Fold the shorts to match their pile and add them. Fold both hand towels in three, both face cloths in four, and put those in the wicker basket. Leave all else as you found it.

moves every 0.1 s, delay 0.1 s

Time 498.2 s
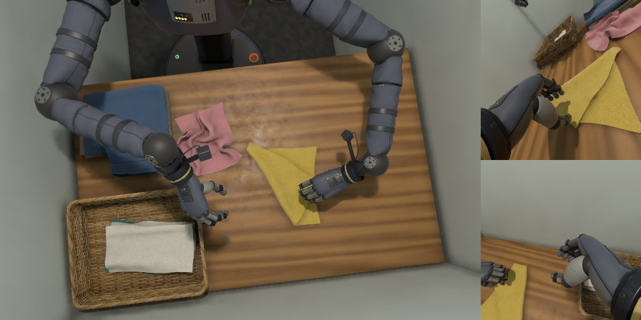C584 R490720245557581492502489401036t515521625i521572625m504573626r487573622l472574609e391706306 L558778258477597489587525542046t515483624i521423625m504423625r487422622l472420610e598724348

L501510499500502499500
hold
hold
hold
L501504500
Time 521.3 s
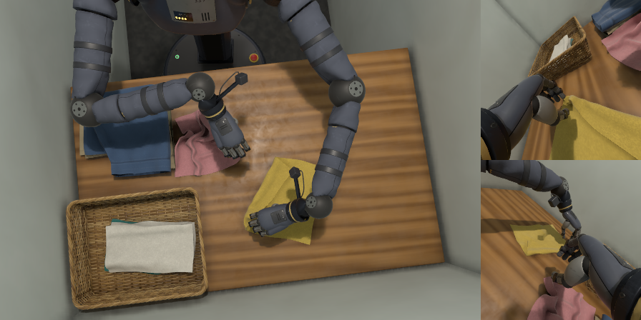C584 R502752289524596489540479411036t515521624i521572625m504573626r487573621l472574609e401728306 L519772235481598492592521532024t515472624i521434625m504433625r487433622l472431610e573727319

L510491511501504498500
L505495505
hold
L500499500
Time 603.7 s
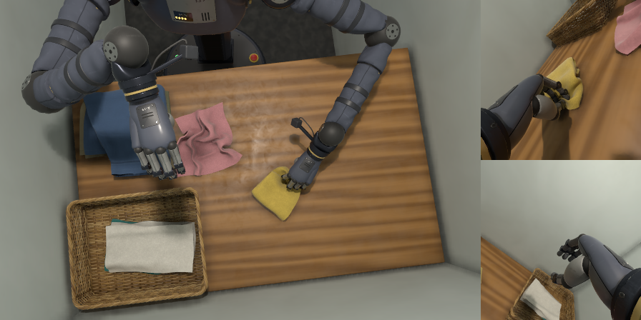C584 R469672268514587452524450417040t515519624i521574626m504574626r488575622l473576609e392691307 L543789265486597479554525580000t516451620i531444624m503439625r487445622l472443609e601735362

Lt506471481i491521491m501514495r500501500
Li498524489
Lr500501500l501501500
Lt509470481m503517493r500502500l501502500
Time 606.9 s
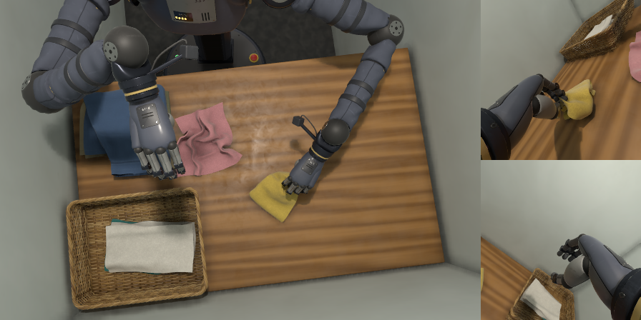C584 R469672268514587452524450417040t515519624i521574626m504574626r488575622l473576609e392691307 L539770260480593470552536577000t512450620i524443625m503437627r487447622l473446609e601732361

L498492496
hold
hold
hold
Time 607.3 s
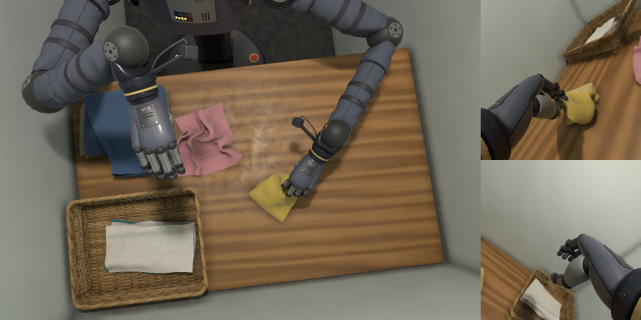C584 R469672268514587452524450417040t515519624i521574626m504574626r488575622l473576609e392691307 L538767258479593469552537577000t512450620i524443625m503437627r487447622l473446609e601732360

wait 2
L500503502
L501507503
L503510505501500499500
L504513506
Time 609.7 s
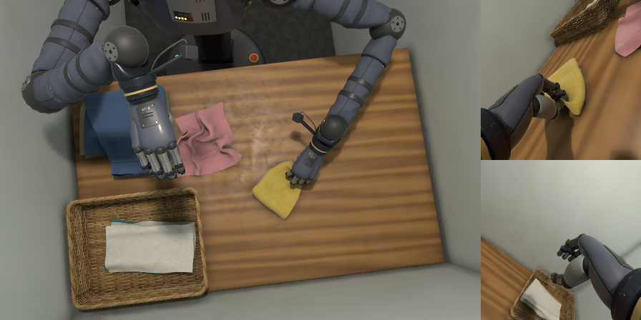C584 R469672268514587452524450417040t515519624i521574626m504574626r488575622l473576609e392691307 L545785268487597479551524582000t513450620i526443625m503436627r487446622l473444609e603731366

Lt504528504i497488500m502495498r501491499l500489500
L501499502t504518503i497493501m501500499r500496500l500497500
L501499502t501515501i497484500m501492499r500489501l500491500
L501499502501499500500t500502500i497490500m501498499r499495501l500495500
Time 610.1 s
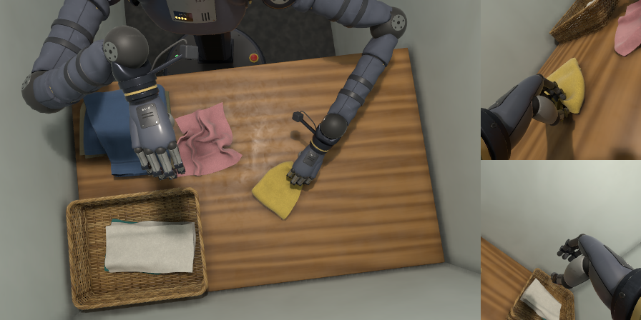C584 R469672268514587452524450417040t515519624i521574626m504574626r488575622l473576609e392691307 L545785269488597480551523583025t515474624i521436625m504431626r488436621l472433610e603730366

L501499502t499505499i497483499m502493498r500490500l500490500
L501499502t499501500i498488500m502498499r500495500l500495500
L501499502t500506500i498485499m502495498r500492500l500492500
L501499502501499500500t500506500i498486499m502498499r500494500l500494500
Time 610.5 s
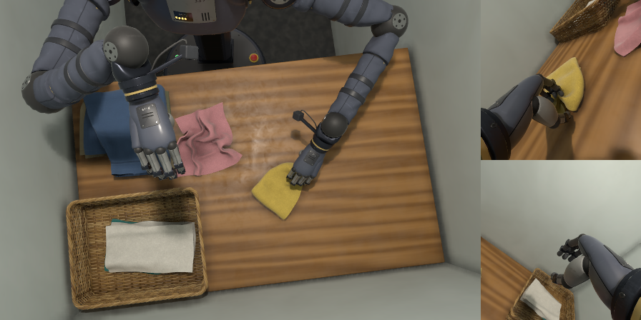C584 R469672268514587452524450417040t515519624i521574626m504574626r488575622l473576609e392691307 L546785270488597481550522584042t515480624i520425624m503421625r488427622l472425610e604729367

L501500502i498487500m503499499r500495500
L501500502i499490500m503503500r500497500
L501499503500500499500m503506500
L501499503500499499500t500507501i498488500m503502500r500493500l500493500
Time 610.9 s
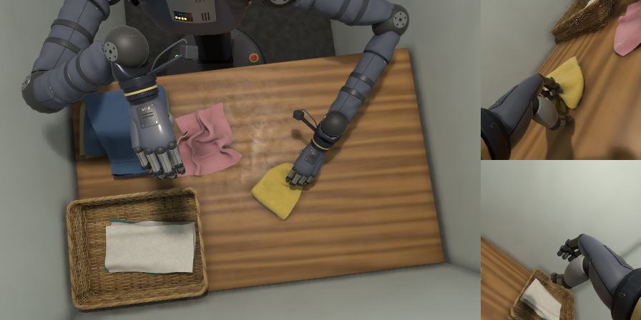C584 R469672268514587452524450417040t515519624i521574626m504574626r488575622l473576609e392691307 L546785271489598482549522584056t515485624i520416624m504413625r488421622l472419610e604728367

L501496502t500511500i498484499m503498500r500490500l501493500
L502493502501499500500i498484499
L503488503m503499499l500496499
L503486505501499499500t500502500i499497500
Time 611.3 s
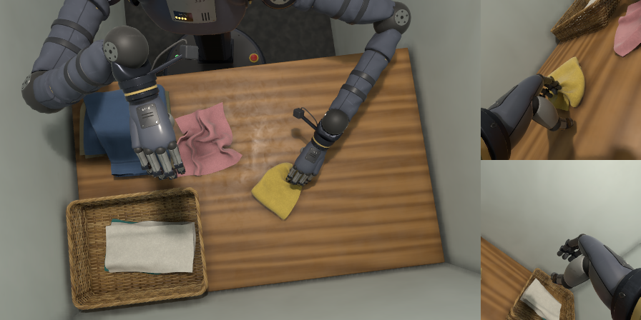C584 R469672268514587452524450417040t515519624i521574626m504574626r488575622l473576609e392691307 L547783272490598482548521585073t515494624i520402624m506411625r488412622l473412610e604727368

L503484505501499499500i501508501m499500500
L504484505501499499500i501511502
L504484504501499500500i501510501m498501501
L503484504501499500500
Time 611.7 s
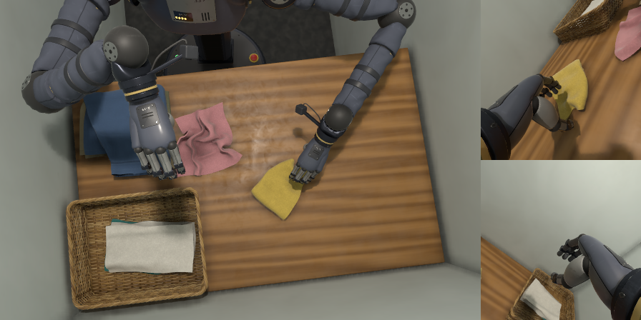C584 R469672268514587452524450417040t515519624i521574626m504574626r488575622l473576609e392691307 L549777274491598483547519586073t515496624i520406625m506410625r488411622l472409609e606722370

L503487504
L502491503501499499500
L500495502
L500498500
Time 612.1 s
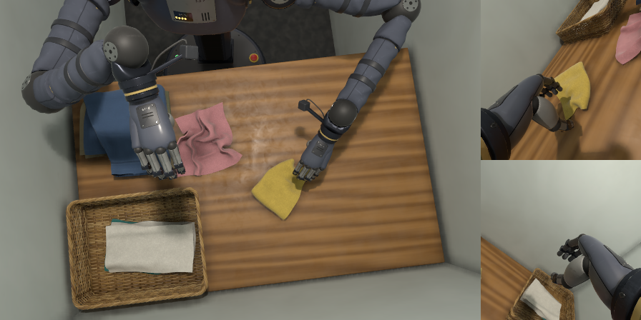C584 R469672268514587452524450417040t515519624i521574626m504574626r488575622l473576609e392691307 L550771276492598484546518587071t515496624i521410625m504411625r488411622l472409609e607718372

hold
hold
L494501497499500501500t500496500i500505500m500504500r500504500l500504501
L488502493498500502500t500495500m500505500
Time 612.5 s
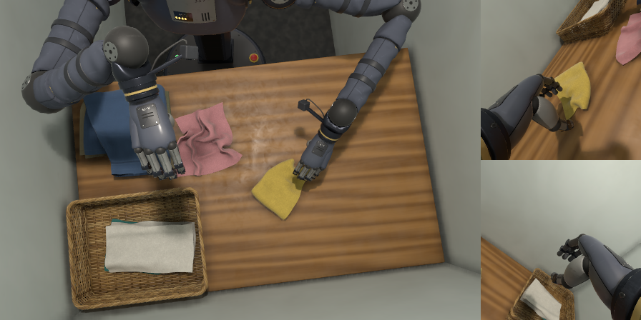C584 R469672268514587452524450417040t515519624i521574626m504574626r488575622l473576609e392691307 L550771276492598485546517587071t515496624i521410625m504411625r488411622l472409609e607718372

L481504489496500502500r500504500l500503500
L476506485495500502500t500489500i500506500m500503500
L473507484494500503500t500499500i500501500m499500500
L475508485493500504500
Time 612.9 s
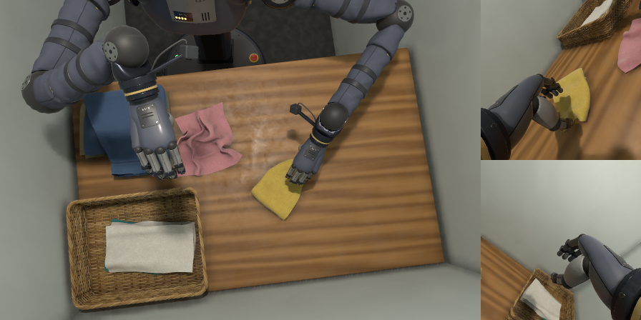C584 R469672268514587452524450417040t515519624i521574626m504574626r488575622l473576609e392691307 L542772271489597480545523586060t515490624i521416625m504416625r488415622l473416611e604726367

L479510488491500504500t500504500
L484513491491500504500
L491514496494500503500
L497513499
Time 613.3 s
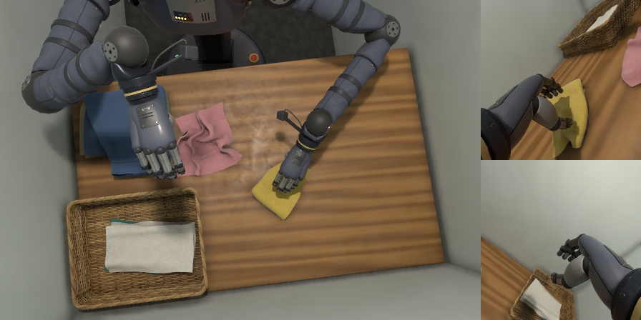C584 R469672268514587452524450417040t515519624i521574626m504574626r488575622l473576609e392691307 L533777265484594469544535583060t515490624i521416625m504415625r488415622l473416611e600736364

L500513500
L500513501
L500510500
L500507500
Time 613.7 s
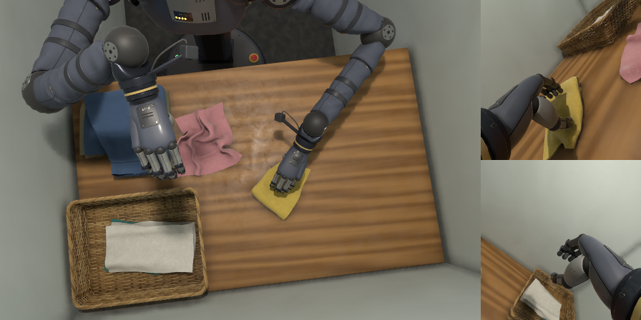C584 R469672268514587452524450417040t515519624i521574626m504574626r488575622l473576609e392691307 L532782265483593467543538582060t515491624i521416625m503415625r488415622l473416611e599740364

hold
hold
hold
L500501500
L500502500
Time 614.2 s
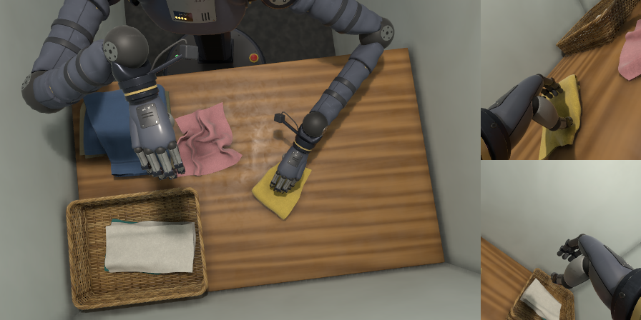C584 R469672268514587452524450417040t515519624i521574626m504574626r488575622l473576609e392691307 L532784265483593467543538582060t515490624i521416625m503415625r488415622l473416611e599740364

Lt500501500
hold
hold
L503501505t500502500
L506501512501499500500
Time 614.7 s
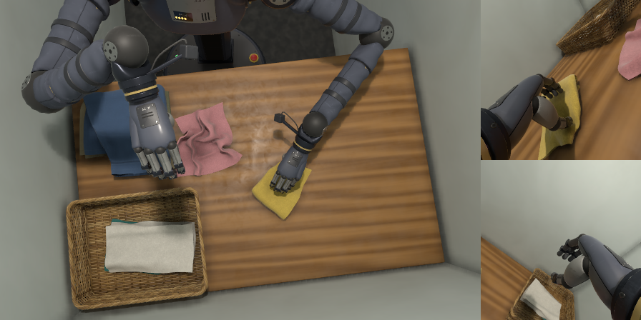C584 R469672268514587452524450417040t515519624i521574626m504574626r488575622l473576609e392691307 L532784265483593467543538582059t515490624i521416625m503415625r488415622l473416611e599740364

L510502519502498499500
L513502525502498499500t500503500
L513502528503497499500
L512502528503497499500t500504500
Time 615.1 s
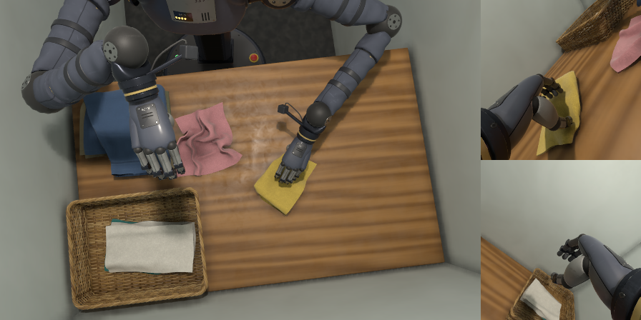C584 R469672268514587452524450417040t515519624i521574626m504574626r488575622l473576609e392691307 L537784273484594469541535584058t515489624i521416625m503415625r488415622l473416611e602735370

L511502529503497499500
L510502529503497499500
L508502530502497499500t500505500e508462510
L507502530502496499500
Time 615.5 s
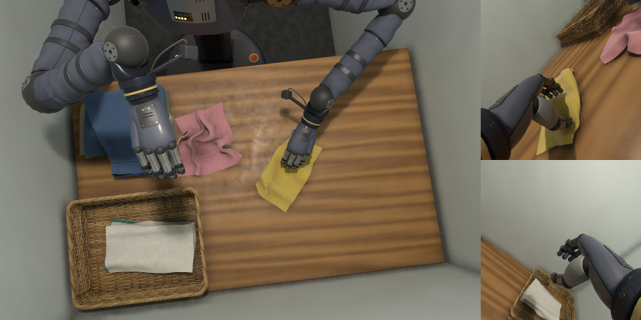C584 R469672268514587452524450417040t515519624i521574626m504574626r488575622l473576609e392691307 L542785286487595472538531587059t515489624i521416625m503415625r488415622l473416611e606724378

L505502531502496499500
L502502530502497499500t501505500
L500501525502498500500
L500501518t501506500
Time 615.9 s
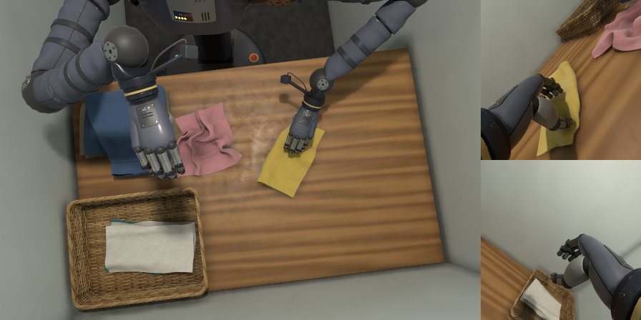C584 R469672268514587452524450417040t515519624i521574626m504574626r488575622l473576609e392691307 L543785298490596473534528590059t515490624i521416625m503415625r488415622l473416611e608705377

L500501510501499500500
hold
L500501502500500500500
L500501501
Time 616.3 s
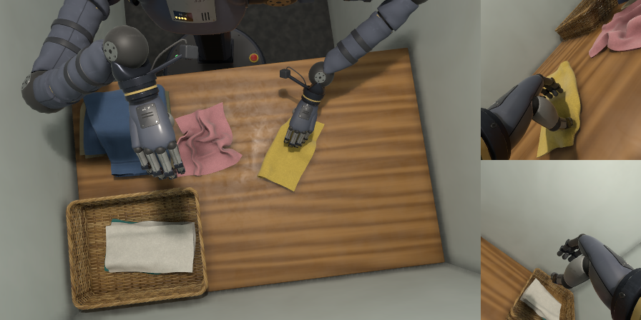C584 R469672268514587452524450417040t515519624i521574626m504574626r488575622l473576609e392691307 L543785302491596474533527591061t515491624i521416625m503415625r488415622l473416611e608699376

Lt501504500
L500501500t501503500
L500497500
L500492500
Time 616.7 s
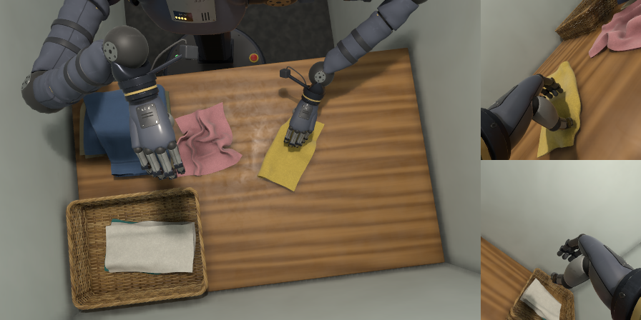C584 R469672268514587452524450417040t515519624i521574626m504574626r488575622l473576609e392691307 L543785302491596474533528590061t515492624i521416625m503415625r488415622l473416611e608699376

L500486498
L500483494i500498500m501499500r500499500l499494498
L499486486502501499500t499499500
L497492478503502498500t499500500i500497500m500497500r500497500e497494482
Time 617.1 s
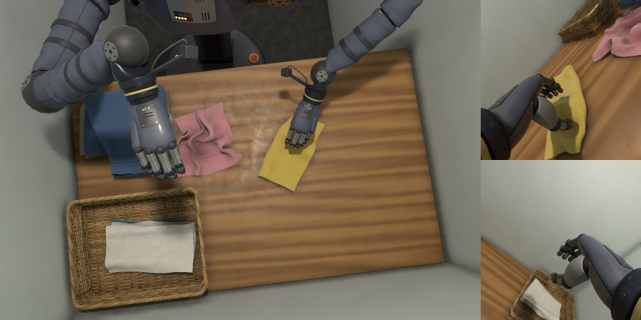C584 R469672268514587452524450417040t515519624i521574626m504574626r488575622l473576609e392691307 L543779300491596474533527590064t516494624i521415625m504415625r488415622l473415610e607693376

L496496473504502499500
L494498471504502499500t500502500i500497500m500496500r500496500l499494498
L492498469504502499500
L490499469504502498500
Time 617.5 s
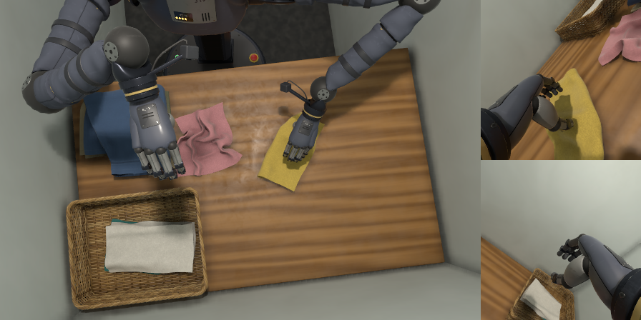C584 R469672268514587452524450417040t515519624i521574626m504574626r488575622l473576609e392691307 L542778289492598481536521591068t515495624i521412625m504412625r488411622l473413610e604690365

L491501473504502498500
L493504478505501498500
L495508481506500498500
L496511484507500497500
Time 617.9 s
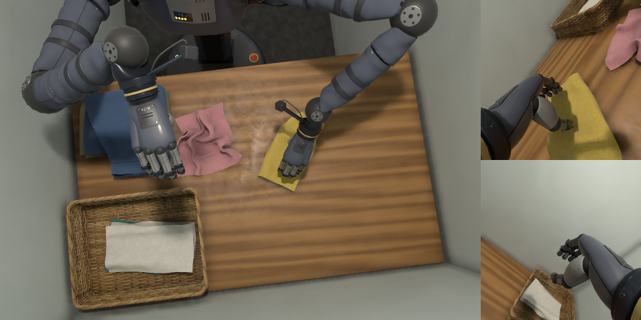C584 R469672268514587452524450417040t515519624i521574626m504574626r488575622l473576609e392691307 L538779278495599489539512591070t515496624i521411625m504411625r488410622l473411609e596682348

L497512490505500497500
L498512495503500498500
L500512499
L501510500
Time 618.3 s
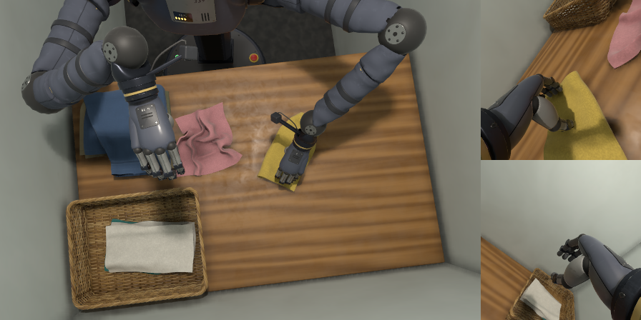C584 R469672268514587452524450417040t515519624i521574626m504574626r488575622l473576609e392691307 L537785274499600496539504592070t515496624i521411625m504411625r488410622l473411609e587679337

L501508500
L500506500500500500500
hold
Li500499500r500501500
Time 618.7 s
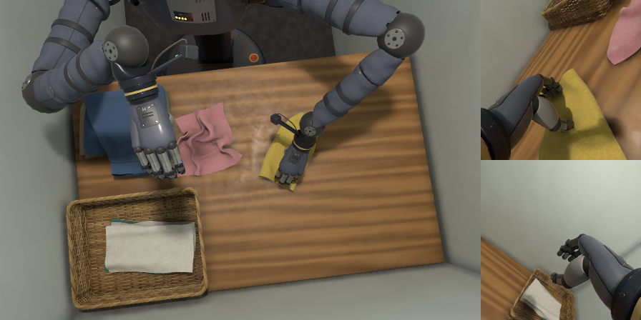C584 R469672268514587452524450417040t515519624i521574626m504574626r488575622l473576609e392691307 L537787274499600496539504592071t515496624i521411625m504410625r488410622l473411609e588682336

Lt500499500m500501500
hold
Li501499500
L500503500502500500500
L500503500503500499500
Lm499501500
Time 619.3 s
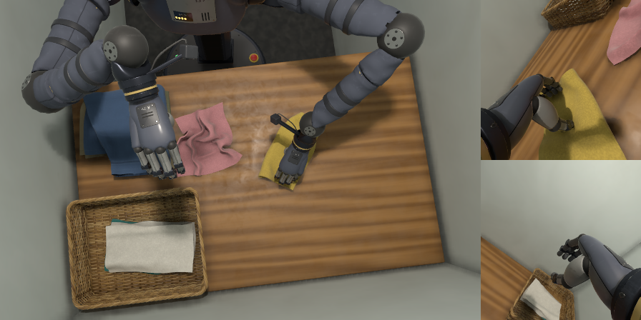C584 R469672268514587452524450417040t515519624i521574626m504574626r488575622l473576609e392691307 L537787274499600496539504592071t515496624i521411625m504410625r488410622l473411609e587682335

Lt500498500
hold
hold
hold
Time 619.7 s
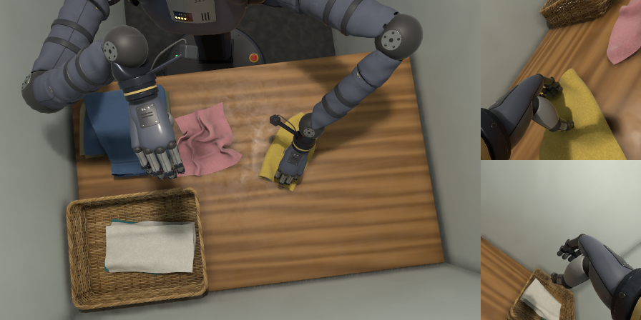C584 R469672268514587452524450417040t515519624i521574626m504574626r488575622l473576609e392691307 L537788274499600498539502592070t515496624i521411625m504411625r488410622l473411609e586681334

Lm500501501
Li500500501r499501500
L501503500502500500500
hold
Lr500501500
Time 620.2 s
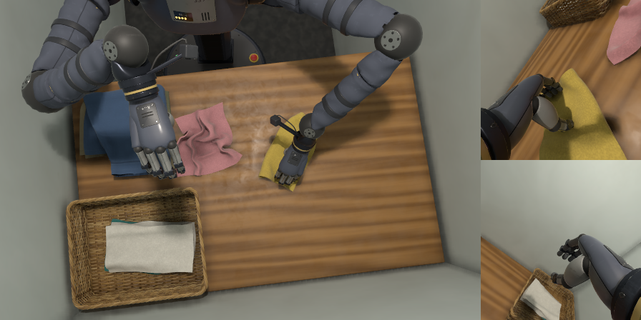C584 R469672268514587452524450417040t515519624i521574626m504574626r488575622l473576609e392691307 L537787274499600499539502592070t515495624i521411626m504411626r487410622l473411609e586680334

hold
Li500499499
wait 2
Lt500499501
Lt500495500i500502500r500506500l500504500
Lt501484499i500508500m500504499l500504500
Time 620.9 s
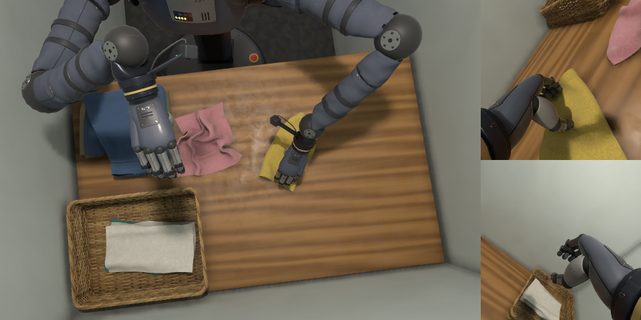C584 R469672268514587452524450417040t515519624i521574626m504574626r488575622l473576609e392691307 L537787274499600499539502592070t515495624i521411625m504411626r487411622l473411609e586680334

Lt502470497i500515500m500508499l500503500
Lt503457489i499524497m500514498r500504500l499500499
Lt503461487i499525496m500516498r500508500l499503498
Lt502478492i500519496m500515498r500512500l499508498
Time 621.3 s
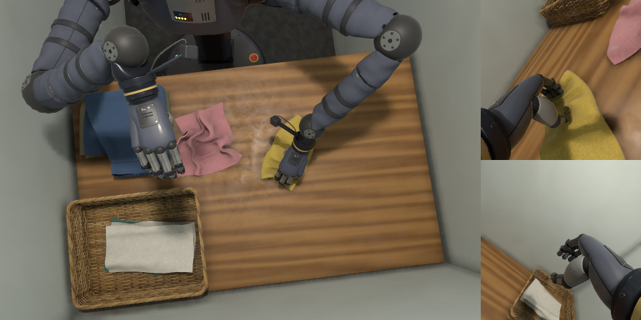C584 R469672268514587452524450417040t515519624i521574626m504574626r488575622l473576609e392691307 L537788274499600499539502592033t516469622i521423625m504418624r487416621l474419611e585680334

Lt501494498i500511498m500509500l499506499
Lt499508504i500503500m500501501r500503500l499501499
L500502502500500500500t498521506i500496501m500495502r500498500l500496500
Lt498526506i501492501m500493501r500496500l500496499
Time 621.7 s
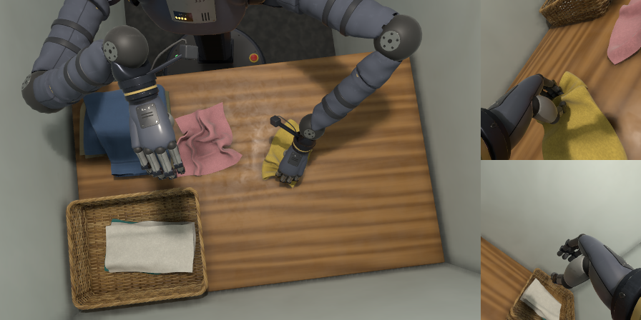C584 R469672268514587452524450417040t515519624i521574626m504574626r488575622l473576609e392691307 L537788274499600499539501592012t517457618i520431624m504430624r487427622l472425610e585680334

Lt499522504i501494501m500496502r500499500l500499499
Lt499515502
L500502500500500500500t500498500i500500501m500499501r500506500l500506500
Lt501483497i500506499m500502499
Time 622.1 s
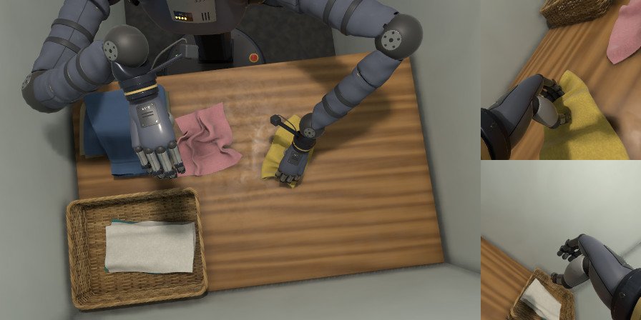C584 R469672268514587452524450417040t515519624i521574626m504574626r488575622l473576609e392691307 L537788274499600498539502592041t515481624i521426625m504426625r487424621l472423609e586681334

Lt502468491i499513497m500505498
Lt504458483i499521494m500509497l500502500
L500502501500500500500t504465483i499520494m500510498r500503500l500502500
Lt504475487i500518494m500510498r500504500l500504500
